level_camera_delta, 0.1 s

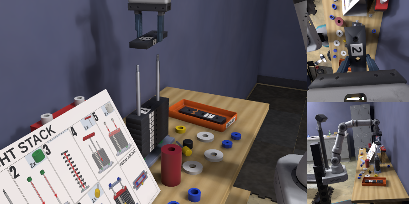R -11 199 951, 0 100 -1, -94 0 33, 50. Camera 1378, 0 39 92, 100 0 0

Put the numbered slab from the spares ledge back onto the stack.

R497510464501514500490
